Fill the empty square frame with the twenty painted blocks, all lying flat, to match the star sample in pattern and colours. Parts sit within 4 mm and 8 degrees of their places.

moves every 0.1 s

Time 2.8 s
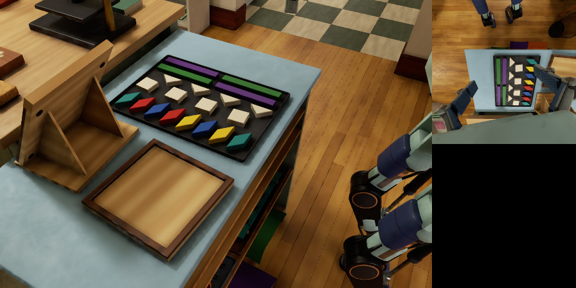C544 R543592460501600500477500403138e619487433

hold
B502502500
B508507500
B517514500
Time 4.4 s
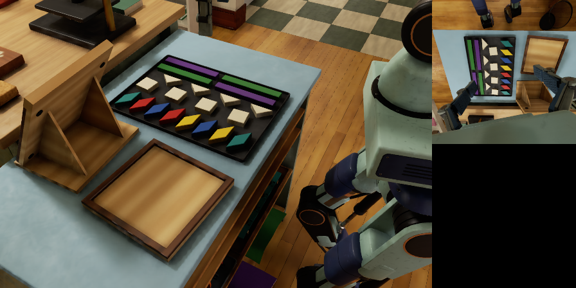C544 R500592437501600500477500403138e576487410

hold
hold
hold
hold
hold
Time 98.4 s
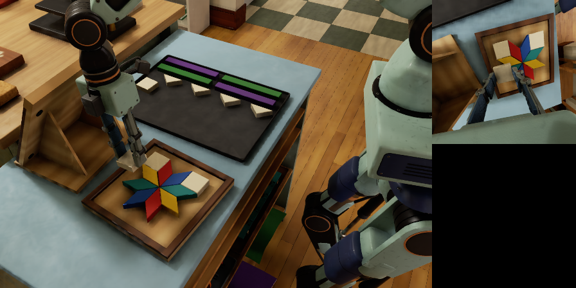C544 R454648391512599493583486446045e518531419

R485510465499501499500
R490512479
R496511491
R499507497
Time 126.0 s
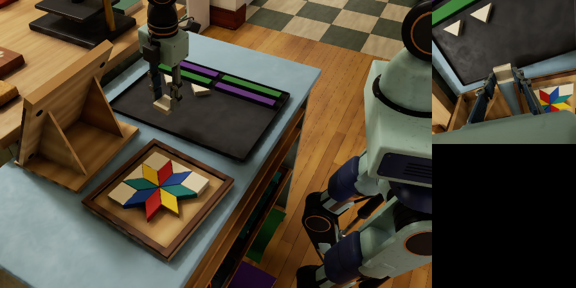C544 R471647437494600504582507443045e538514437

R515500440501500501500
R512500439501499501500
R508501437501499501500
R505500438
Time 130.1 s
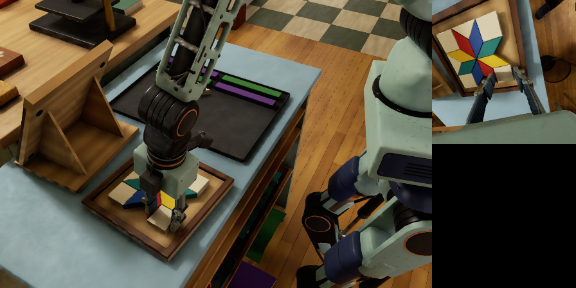C544 R475659364488599508582515445050e526518389

R497500502
hold
hold
R500494500
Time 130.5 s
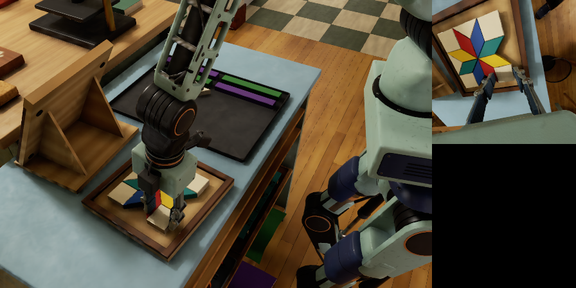C544 R475659365488599508582515445050e525518389

R500487503500501500500
R501482514499506500500e509488516
R503482527498512500492
R505486543497517500500
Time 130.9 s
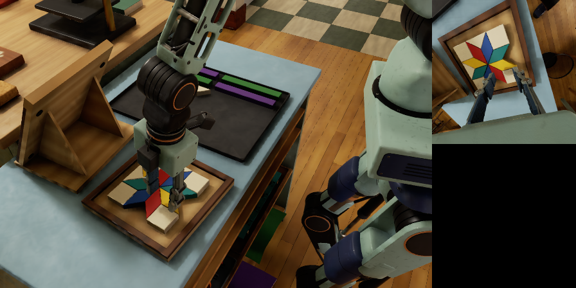C544 R475653371489599508577514438047e529513395

R506490554496521500500
R507495560496522499500
R506498561497523499500
R506499561497523499500
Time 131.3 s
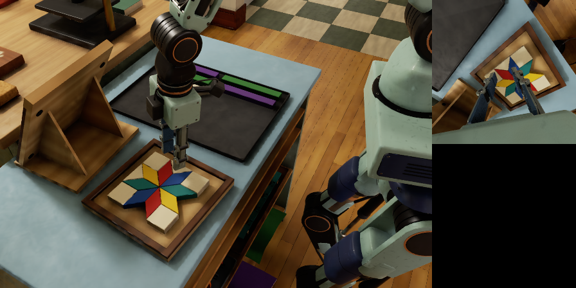C544 R479650400492599506548509413042e534508408

R507499561497523499500
R507500560497522499500
R507500561498523499500
R506500561498523499500
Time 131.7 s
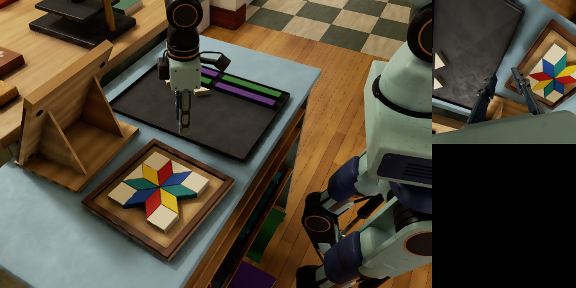C544 R482649426495600504515505401042e538508422

R506500562498523499500
R507501561498523499500
R507501561498523499500
R506503559498522498500e504512530
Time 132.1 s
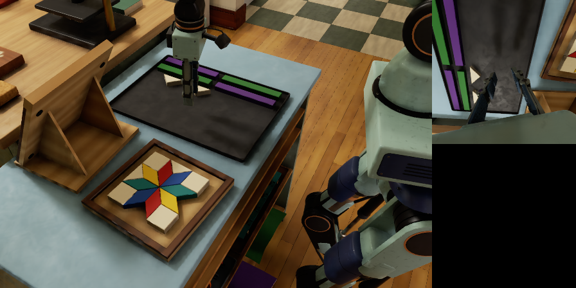C544 R485650454497600501480501402042e541511435

R506505558499521498500e502514529
R505508549499519499500e500515522
R504511538500515499500e498515517
R502512523500510500500e496512511
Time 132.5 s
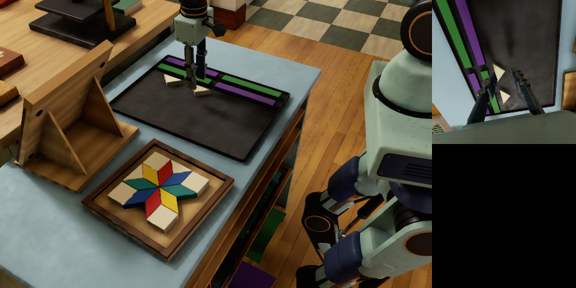C544 R487654473500600500455500411042e541518446

R501511511501506500500e495508505
R501507503501503500500e496504501
hold
hold
R500500500
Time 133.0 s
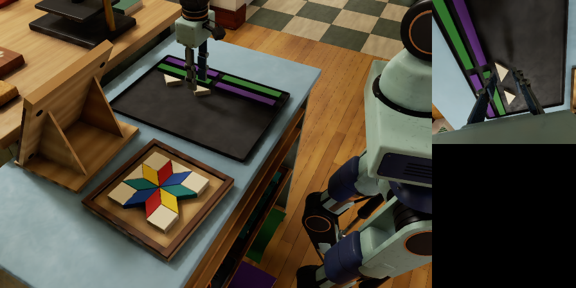C544 R487656475500600500451500413042e540520447

hold
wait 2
R500503500
R500506500
R500510501
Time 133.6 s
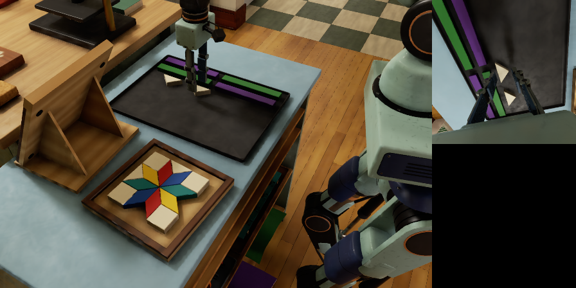C544 R487658475500600500452500413042e539521448

R500512501500499500500
R499511500
R499507500500500500500
R500503501
